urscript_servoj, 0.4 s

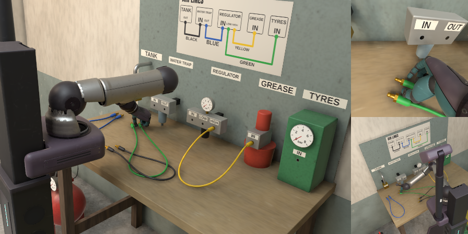R joints 9 85 64 98 43 -67 -38, 560 311 15, 17 39 -90, 91 -41 -1, 16, tips 15 25 125, 15 69 125, 6 44 74, -10 40 66, -21 39 60. Torso joints 705. Base. Camera -359 -1001 684, 61 70 -36, 77 -64 6
servoj([0.1500, 1.4835, 1.1247, 1.7175, 0.7562, -1.1613, -0.6615])
rq_move(213)
set_thumb([0.015, 0.025, 0.125])
set_index([0.015, 0.069, 0.125])
set_middle([0.006, 0.044, 0.074])
set_ring([-0.010, 0.040, 0.066])
set_little([-0.021, 0.039, 0.060])
set_torso([0.705])
set_base([0.000, 0.000, 0.0000])

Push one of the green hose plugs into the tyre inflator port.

servoj([0.1485, 1.4856, 1.1225, 1.7153, 0.7546, -1.1617, -0.6604])
rq_move(239)
set_thumb([0.015, 0.033, 0.125])
set_index([0.016, 0.061, 0.126])
set_middle([0.006, 0.043, 0.074])
